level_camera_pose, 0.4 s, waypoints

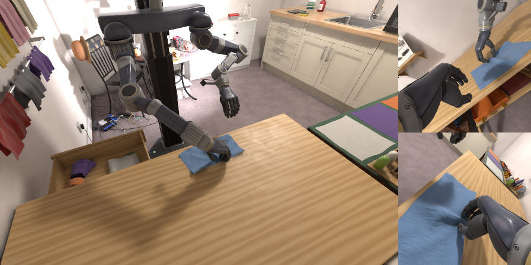R 64 655 549, 1 100 1, 91 -1 42, 24, tips 16 30 123, 21 69 124, 4 71 124, -13 69 122, -27 71 109. L 130 578 770, 11 91 -41, -23 42 88, 30, tips 14 -24 125, 21 -69 125, 4 -70 126, -13 -70 122, -28 -71 109. Base. Camera 1449, -2 67 74, 100 3 0
R516664387501600501591499542024t500500500i500500500m500500500r500500500l500500500 L532644443511591459477542588030t500500500i500500500m500500500r500500500l500500500 B500500500

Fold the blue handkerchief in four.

R517665388502600501591498542014t500506499i500494499m500495500r500496500l499495500 L532644442511591459477542588030
